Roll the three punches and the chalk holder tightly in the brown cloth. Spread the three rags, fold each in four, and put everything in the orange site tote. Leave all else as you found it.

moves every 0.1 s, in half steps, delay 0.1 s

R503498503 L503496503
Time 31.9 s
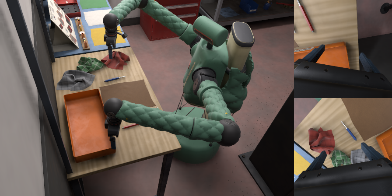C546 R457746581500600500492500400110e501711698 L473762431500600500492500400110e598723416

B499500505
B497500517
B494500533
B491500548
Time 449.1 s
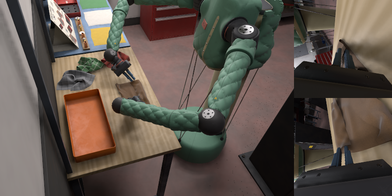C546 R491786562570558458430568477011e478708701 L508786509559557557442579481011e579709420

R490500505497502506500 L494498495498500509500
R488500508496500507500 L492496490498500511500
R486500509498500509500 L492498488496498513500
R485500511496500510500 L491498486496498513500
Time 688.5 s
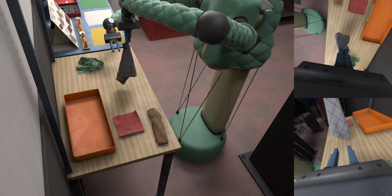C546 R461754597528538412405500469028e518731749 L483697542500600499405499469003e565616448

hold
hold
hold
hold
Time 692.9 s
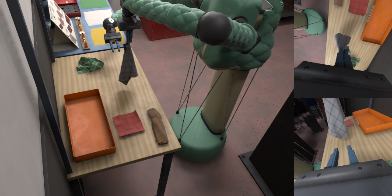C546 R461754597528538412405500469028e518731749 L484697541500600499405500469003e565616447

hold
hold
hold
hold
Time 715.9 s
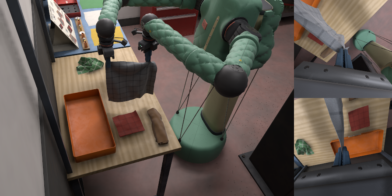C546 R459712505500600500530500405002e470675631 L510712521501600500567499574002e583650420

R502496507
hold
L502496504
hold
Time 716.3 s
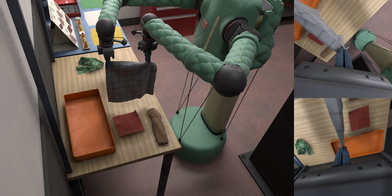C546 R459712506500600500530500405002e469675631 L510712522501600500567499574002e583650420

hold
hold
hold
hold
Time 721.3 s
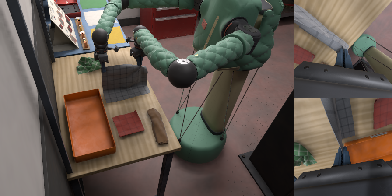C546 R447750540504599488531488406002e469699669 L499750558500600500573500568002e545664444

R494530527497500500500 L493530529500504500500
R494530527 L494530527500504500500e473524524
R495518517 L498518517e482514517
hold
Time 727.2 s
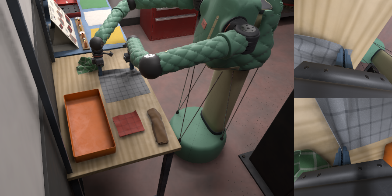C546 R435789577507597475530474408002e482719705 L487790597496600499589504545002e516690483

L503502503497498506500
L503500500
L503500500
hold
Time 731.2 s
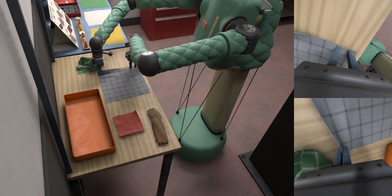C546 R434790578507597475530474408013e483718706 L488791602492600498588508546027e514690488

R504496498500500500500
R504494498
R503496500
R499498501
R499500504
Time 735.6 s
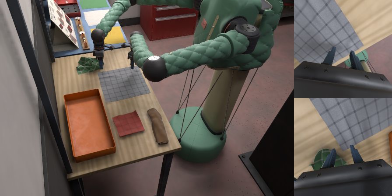C546 R437779586505598481505480402044e484713712 L492778589496600497549505587044e520686474

R517488502505522497500 L510484468504462498500
R514484502505522497500 L508482467503460500500
R517486502505520497500 L510484468501462499500
R517486502504520498500 L508484470501462499500
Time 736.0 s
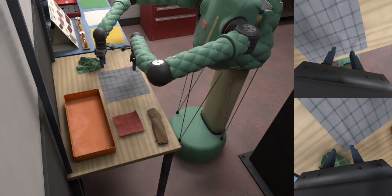C546 R440777587505599484488484402044e484712713 L493775582498600498522502598044e525685467

R517486502504520498500 L508484470501462499500
R516488503505522497500 L510484468501460499500
R517490502505522497500 L508488467501462499500
R519494503504520498500 L505492467501462499500e520504472
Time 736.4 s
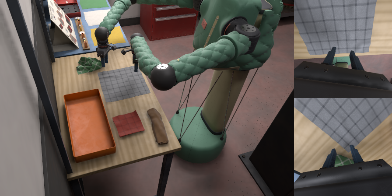C546 R443775587504599486473488404044e484711713 L494773576499600499494501600044e529686460

R520496505504520498500 L500496467501462499500e517506478
R517498505504522498500 L497498468500462500500e516506479
R519500503503522500500 L494502468500462500500
R519500503503522500500 L493502466500460500500
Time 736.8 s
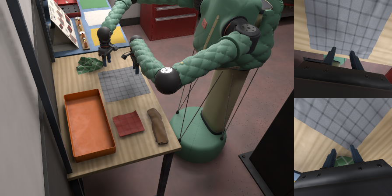C546 R446775588503599489459491409044e484711714 L494773569500600500467500594044e533686455

R519500503503522500500 L494504465500462500500
R520500505503522500500 L495504466500462500500
R520502505503520500500e497500495 L495504466500462500500
R519502506504520498500e497500495 L494502468500462500500
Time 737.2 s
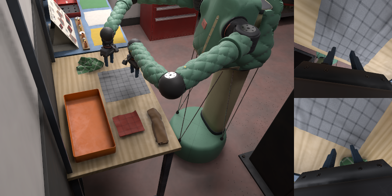C546 R450776589502599490445492417044e485711715 L492774562501600500442500582044e537688449

R517500505504522498500 L495504466500460500500
R519500503503522500500 L494504468500460500500
R521500503503522500500 L494504468500462500500e515506484
R520502505504522498500 L494502468500462500500
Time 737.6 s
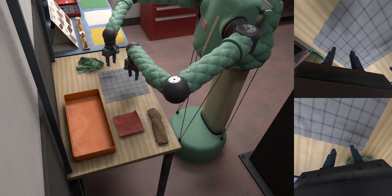C546 R453776590501600492433495426044e486711716 L490775556501600500421501562044e542689445

R519500503504520498500 L494502468499462501500
R519500503504520501500 L495502466499460501500
R520502505504522501500 L495504466500462500500
R520502505503522500500 L494504465500462500500
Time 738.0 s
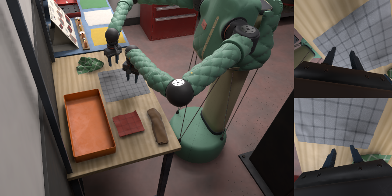C546 R457777591500600495422497437044e486712717 L489776549500600500407500537044e545690441

R520500505503522500500 L494504468500462500500
R520500505504522498500 L494504468500462500500
R520502505504522498500 L494502468500462500500e515504486
R519502503503522500500 L494502468500460500500
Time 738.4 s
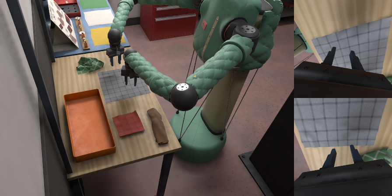C546 R460778593500600497413499451044e487713717 L487777542501600500401501510044e550692437

R519500503503518500500 L494502468500462500500
R516500503503516500500 L495504466500462500500
R514498502503514500500 L494502468500464500500
R511500502503512500500 L496504472500468500500
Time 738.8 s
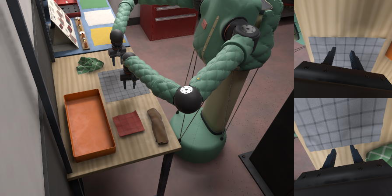C546 R463779594500600499407500463044e487714718 L485778535501600500402501483044e554692434

L497502479500476500500
R506498500500504500500 L499500489500486500500
L501498496499494501500
hold
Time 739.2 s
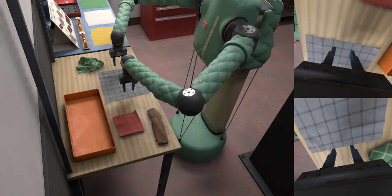C546 R464779594500600500406500467044e487714718 L484779532501600501405501468044e556694432

hold
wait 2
R503502500 L503500500
R503508500 L503506500
R501518499501502501500 L503518500
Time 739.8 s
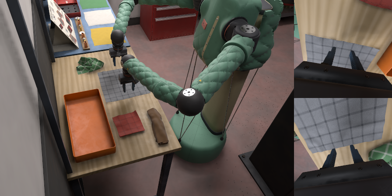C546 R464779594500600500406500467044e487715718 L484779532500600500405500468044e556694432

R503528497 L501530499e492520509
R503534497500502500500 L501534499500502500500e492520509
R504534498 L503534500e493520507
R504524498 L503524500e495518506
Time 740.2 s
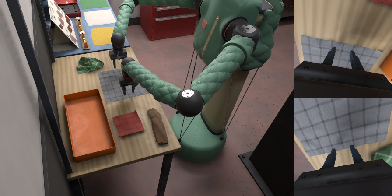C546 R464785593500600500405500468044e488717717 L484785531500600500405500468044e556696433

R504512498 L504512498501500501500e496510504
R501502499 L504502498e496506504
Le496508504
hold
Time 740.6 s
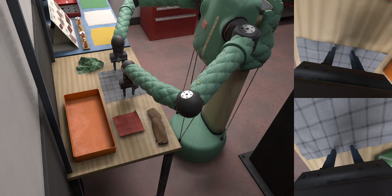C546 R465789593500600500405500469044e488719716 L484789531500600501405500469044e556698433

L501498499
R503498500 L501500499
R503506500 L503508500
R503514500 L503516500
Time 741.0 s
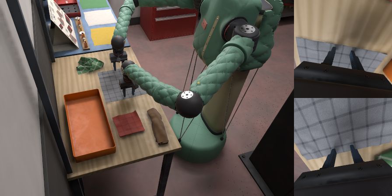C546 R465789593500600500405500469044e488719716 L484789531500600501405500469044e556698433

R501512499 L503514500
R500506500 L503506500
hold
hold
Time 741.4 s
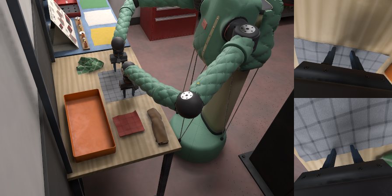C546 R465791593500600500405500469044e488720716 L484791531500600501405500469044e556699433

hold
R503502500500500500490 L503504500500500500490
R503502500500500500490 L503502500500500500490
R501500501501500501490 L503502500500500500490
R501500501501500501493 L503500500500500500492
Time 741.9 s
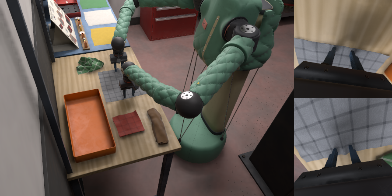C546 R465791593500600500405500469035e488720716 L484791531500600500405500469035e556699433

hold
R503500500500500500490
hold
R503500500500500500510
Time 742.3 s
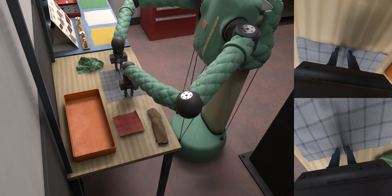C546 R464791593500600500405500469020e488720716 L484791531500600500405500469028e555699433

hold
L503502500500500500503
hold
hold
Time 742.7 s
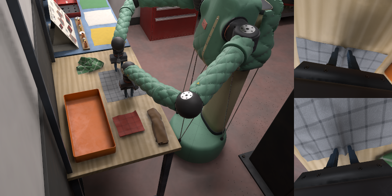C546 R464791593500600500405500469029e488720716 L484791531500600500405500469028e555699433

L503500500
L503500500500500500497
hold
L501502499
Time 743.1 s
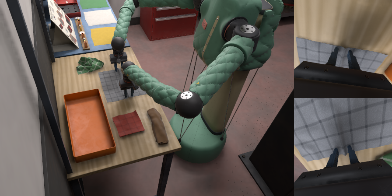C546 R464791593500600500405500469029e488720716 L484791531500600500405500469027e555699433

hold
L503500500
hold
L503502500
L503502500500500500503
hold
L503500500
hold
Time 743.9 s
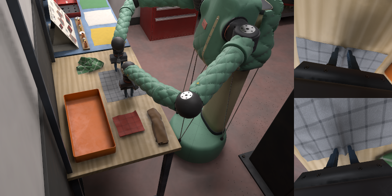C546 R464791593500600500405500469030e488720716 L484791531500600500405500469027e555699433

L503502500500500500497
hold
hold
hold
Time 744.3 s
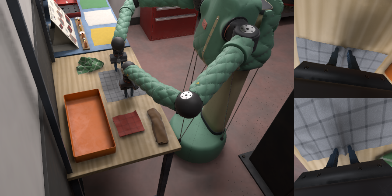C546 R464791593500600500405500469030e488720716 L484791532500600500405500469027e555699434

R503502500 L501500499
hold
R503500500 L503502500
L503502500501500501503
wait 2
L503500500
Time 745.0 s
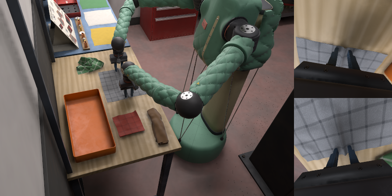C546 R464791593500600500405500469030e488720716 L484791531500600500405500469030e556700433

hold
L503502500
hold
hold
hold
hold
hold
L503500500
hold
L503502500
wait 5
R503502500
L503500500
R503500500
hold
hold
R503500500500500500490 L503500500500500500490
R503500500500500500490 L503502500500500500490
R503502500500500500490 L503502500500500500490
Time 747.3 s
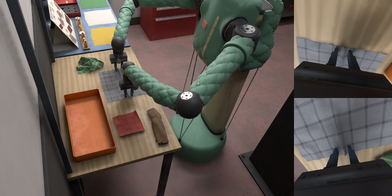C546 R464791593500600501405500469030e488720716 L484791532500600500405500469020e556700433

R503500500 L504500498500500500492
R503500500500500500493
L501502499
hold
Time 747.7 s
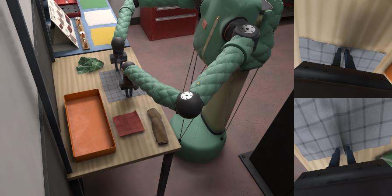C546 R465791593500600500405500469020e488720716 L484791532500600500405500469012e556700433

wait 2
L503502500500500500503
R503502500
hold
R503500500
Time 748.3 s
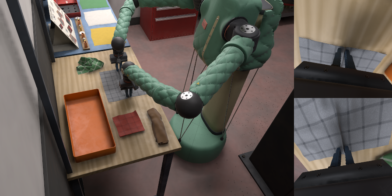C546 R465791593500600500405500469013e488720716 L484791532500600500405500469015e555700433

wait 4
R503500500500502500493 L501500499500500500492
R503500500500502500493 L501500499500500500492
R503502500500500500493 L503502500500500500492
R503500500 L504502498500500500495
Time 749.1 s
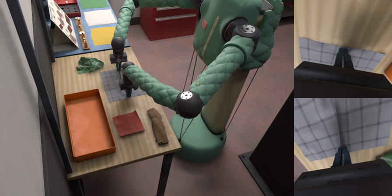C546 R464791593500600500405500469004e488720716 L484791531500600500405500469005e555700433

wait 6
R503502500
hold
R503500500
hold
hold
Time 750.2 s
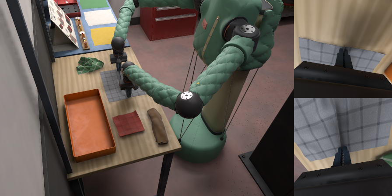C546 R464791593500600500405500469004e488720716 L484791531500600500405500469002e555700433

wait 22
R503502500
hold
R503500500
hold
hold
hold
hold
hold
hold
hold
hold
hold
hold
hold
hold
hold
hold
R503496500 L503496500
R503490500 L503490500
R501480499500500500495 L503480497
R500470497 L503472497
R500464497 L500466497
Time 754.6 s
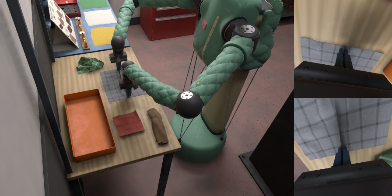C546 R464789593500600500405500469002e488719716 L484789531500600500405500469002e556699433

R500462497 L498464496
R497464497 L497462495
R496464496 L496462496
R494464495 L496464496
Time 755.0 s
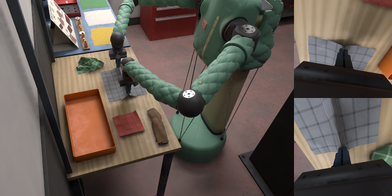C546 R463782593500600500405500469002e487717716 L483782530500600500405500469002e557696432

R495462493 L495464493500502500500e495482503
R494464492 L493464493
R491462492 L491462492
R490466493 L491466492
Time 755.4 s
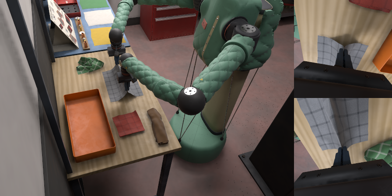C546 R462775591500600500405500469002e486714715 L482775529500600500405500469002e557691431

R488466492 L490464491
R490466491 L488466492
R490466491 L487468491
R487468491 L487470491
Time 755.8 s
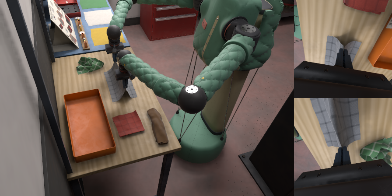C546 R459768590500600500405500469002e484711713 L479768528500600500405500469002e557688431

R487470491 L488470489
R485470489 L487470491
R482470490e491498484 L482470490e490488508
R481472488e487490478 L481472488e489488509
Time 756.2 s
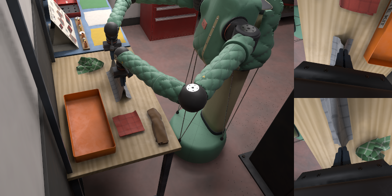C546 R455762588500600500405500469002e483709711 L475762526500600500405500469002e557686431

R481472488 L481472488e488490508
R478472488 L478474488
R478474488 L477474487
R478476488 L478476488
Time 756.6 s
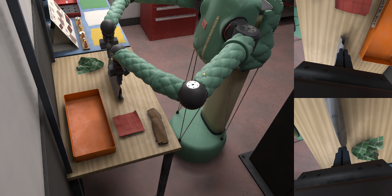C546 R451757586500600500405500469002e481706708 L470757523500600500405500469002e556682431

R481478488 L481478491
R485482492 L485484492
R491488495 L491488495
R497494497
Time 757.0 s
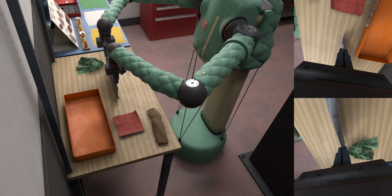C546 R446754583500600500405500469002e479704705 L466754521500600500405500469002e555681432

hold
hold
hold
hold
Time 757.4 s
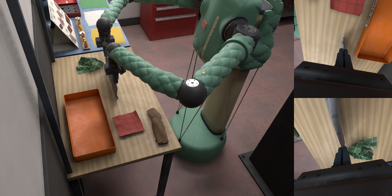C546 R446753583500600500405500469002e479704705 L466753521500600500405500469002e555681432

hold
hold
hold
hold
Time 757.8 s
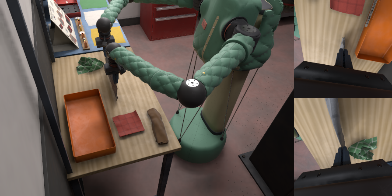C546 R446753583500600500405500469002e479704705 L466753521500600500405500469002e555681432

L501496501
hold
hold
L503498500
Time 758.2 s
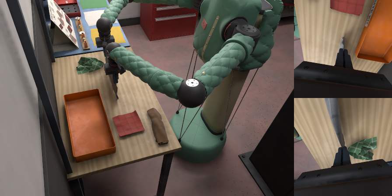C546 R446753583500600500405500469002e479704705 L466753521500600500405500469002e555681432

hold
hold
hold
R504500501 L506500500
R509502502499502501500 L510504501499500501500
